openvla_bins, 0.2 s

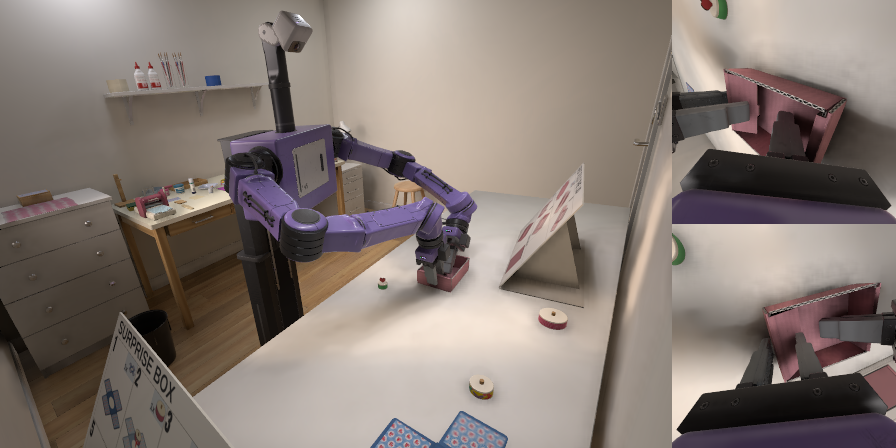R 283 145 952, 26 80 54, 59 -58 56, 33. L 335 138 1013, -29 93 -21, 59 35 73, 0. Camera 552, -9 -92 -37

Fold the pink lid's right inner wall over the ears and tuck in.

129 128 129 114 124 140 90 128 128 128 128 128 128 1
